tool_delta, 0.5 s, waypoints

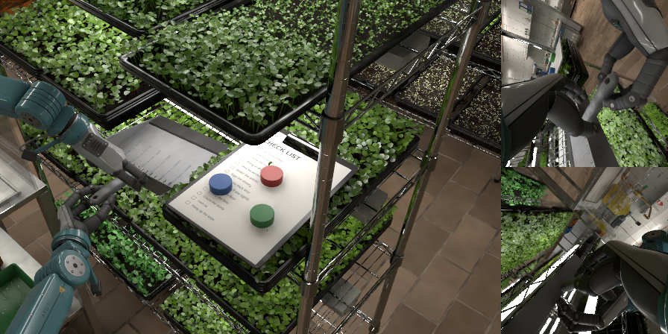R -292 770 715, 55 8 83, -84 11 54, 13, tips 15 32 124, 22 57 124, 4 63 126. L -258 758 758, 22 92 32, -85 2 53, 57, tips 15 -11 124, 21 -83 125, 4 -83 125. Camera 812, 0 69 72, 100 0 0

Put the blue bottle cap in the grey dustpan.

R500500500500500500487t503514496i499495498m500491497 L455381435508499485509t500504500i500496500m500496500
